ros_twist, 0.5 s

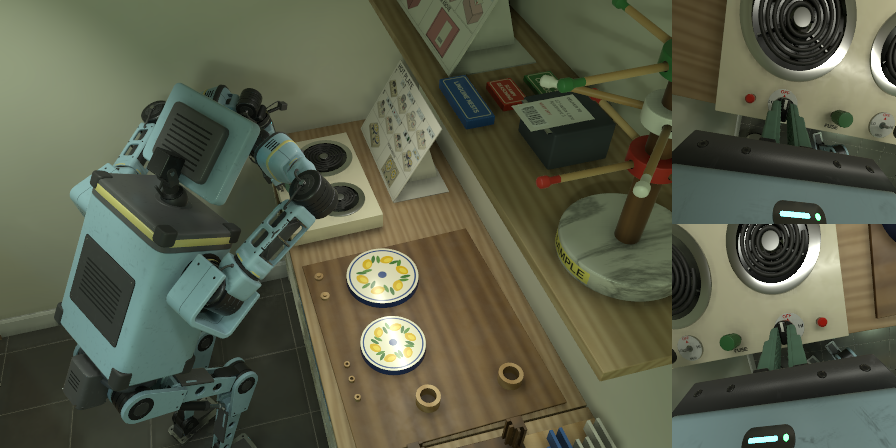R 509 -32 135, 30 -16 -94, -50 -86 -1, 10. L 616 153 135, 29 -17 -94, -50 -87 0, 10. Base. Camera -356 -1208 1420, 47 53 -70, 71 -70 -6

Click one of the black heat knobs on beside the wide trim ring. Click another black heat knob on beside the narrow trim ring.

right_twist: {linear: {x: -0.004, y: -0.003, z: -0.019}, angular: {x: 0.00, y: 0.01, z: 0.00}}
right_gripper: {position: 0.000}
left_twist: {linear: {x: -0.003, y: -0.005, z: -0.017}, angular: {x: 0.00, y: 0.00, z: 0.00}}
left_gripper: {position: 0.000}
cmd_vel: {linear: {x: 0.000, y: 0.000}, angular: {z: 0.000}}
